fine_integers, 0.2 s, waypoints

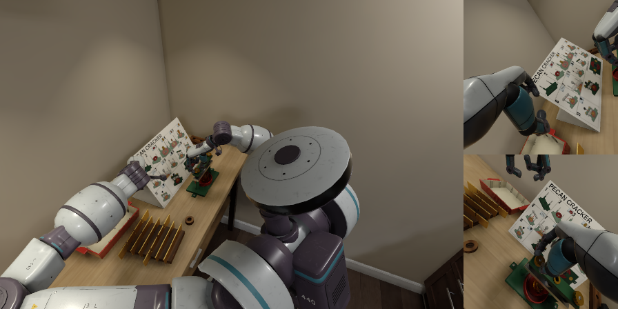R 667 -188 160, 2 0 -100, 79 61 2, 2, tips 7 42 153, 36 73 154, 9 56 87. L 730 80 233, 33 -7 -94, -84 43 -32, 23, tips 24 -28 133, 25 -89 136, 9 -54 93. Base. Camera -61 406 1011, 51 -59 -63, -73 -68 6
66710,-18752,15959,13825,27978,142,221,701,4195,15273,3579,7341,15410,874,5571,8696,73039,7988,23319,-15197,24386,-3391,2312,2412,-2794,13295,2481,-8865,13551,860,-5428,9257,0,0,0

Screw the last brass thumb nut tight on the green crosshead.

66711,-18750,15983,13863,27956,131,0,2201,5295,14973,2979,6441,15010,872,5568,8704,73037,7995,23327,-15196,24386,-3393,2275,2417,-2802,13291,2465,-8941,13544,862,-5453,9224,-11,-11,-1
